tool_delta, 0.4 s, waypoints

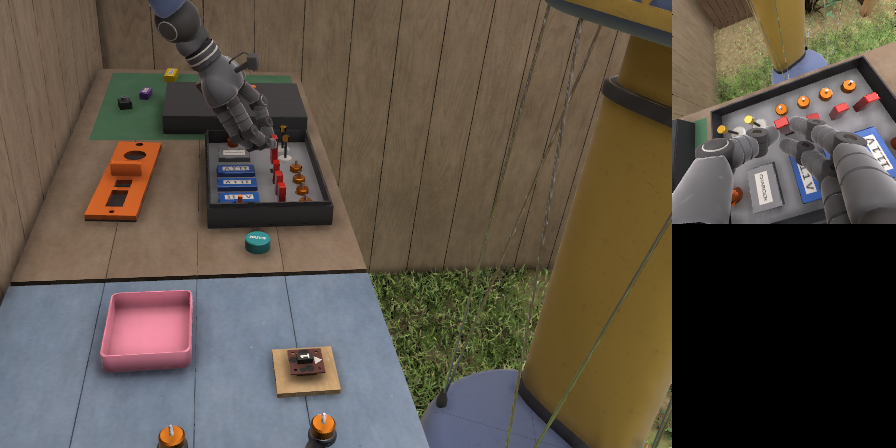R -98 523 1159, 57 82 8, -16 21 -96, 5, tips 0 -17 175, 15 16 178, -15 5 176. Base. Camera 1412, 4 52 85, 100 -7 0

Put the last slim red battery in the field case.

R495502508500500500497t500501500i500495498m500502501 B500500500
